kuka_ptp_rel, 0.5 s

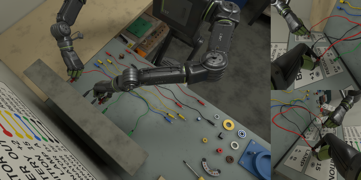R joints 95 40 -93 68 119 -47 -88, 672 -184 208, 62 1 -79, -3 100 -1, 1, tips 16 35 124, 16 58 127, 6 44 64, -10 42 58, -22 41 53. L joints 101 20 -104 70 99 -33 -48, 669 4 207, 62 5 -79, -8 100 0, 1, tips 15 -36 125, 16 -59 126, 6 -44 66, -10 -42 58, -22 -41 53. Torso joints 457. Base. Camera 732 302 922, -26 -27 -93, -64 77 -5

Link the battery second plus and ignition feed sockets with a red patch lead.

R: PTP_REL {A1 -0.02, A2 -0.05, A3 0.01, A4 -0.09, A5 0.02, A6 -0.02, A7 -0.05}
R: GRIP(0.0)
L: PTP_REL {A1 -0.96, A2 -1.26, A3 1.18, A4 -3.17, A5 1.24, A6 -1.20, A7 -2.48}
L: GRIP(0.4)
